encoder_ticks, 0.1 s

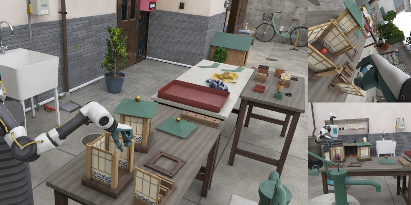R joints 27 46 97 55 -78 -37, 545 -451 1037, 24 -24 -94, 79 61 5, 27, tips 15 26 124, 24 68 126, 6 68 125, -10 40 66, -22 39 59. Torso joints 392. Base. Camera 124 -1485 1758, 43 81 -40, 89 -44 8
2356,2570,3149,2673,1165,1629,27,15,26,124,24,68,126,6,68,125,-10,40,66,-22,39,59,392,0,0,2048

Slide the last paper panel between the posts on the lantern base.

2471,2521,2942,2647,1181,1498,27,15,25,124,24,68,126,6,68,125,-10,40,65,-22,39,59,392,0,0,2048
